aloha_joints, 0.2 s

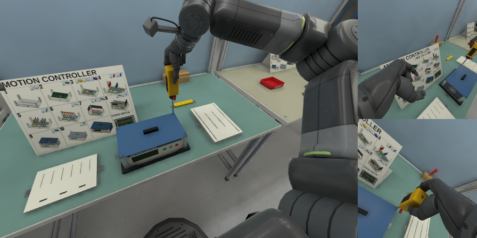R joints 126 46 -99 102 84 -78 56, 521 -189 278, 1 0 -100, 100 2 1, 36, tips 21 21 124, 23 72 125, 5 71 125, -11 43 56, -22 42 51. L joints 110 58 -86 65 131 -76 4, 547 313 305, -22 -60 -77, -94 34 0, 30, tips 15 -15 124, 15 -78 126, 6 -44 74, -10 -40 66, -22 -38 59. Torso joints 269. Base. Camera 101 -32 501, 65 -29 -70, -38 -92 2
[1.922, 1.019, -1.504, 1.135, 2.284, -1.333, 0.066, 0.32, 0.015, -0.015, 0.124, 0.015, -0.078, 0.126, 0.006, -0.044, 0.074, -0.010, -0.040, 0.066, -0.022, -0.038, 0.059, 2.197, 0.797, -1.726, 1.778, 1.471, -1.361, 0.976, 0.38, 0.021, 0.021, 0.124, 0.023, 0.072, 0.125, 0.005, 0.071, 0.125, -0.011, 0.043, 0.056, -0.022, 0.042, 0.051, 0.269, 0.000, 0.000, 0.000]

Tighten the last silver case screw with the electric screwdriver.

[1.924, 1.022, -1.503, 1.139, 2.284, -1.333, 0.068, 0.32, 0.015, -0.015, 0.124, 0.015, -0.078, 0.126, 0.006, -0.044, 0.073, -0.010, -0.040, 0.066, -0.021, -0.039, 0.059, 2.197, 0.812, -1.714, 1.775, 1.488, -1.337, 0.914, 0.22, 0.023, 0.048, 0.116, 0.022, 0.060, 0.122, 0.005, 0.061, 0.121, -0.011, 0.043, 0.055, -0.021, 0.042, 0.051, 0.269, 0.000, 0.000, 0.000]
